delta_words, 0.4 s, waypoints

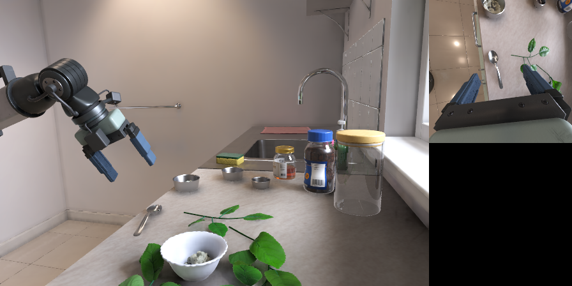R -190 160 648, 42 86 29, 90 -38 -20, 94. Camera 288, -1 17 98, 100 4 0

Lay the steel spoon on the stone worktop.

R left 8 up 14 away 1 tipnear 4 cw 2 tipright 4
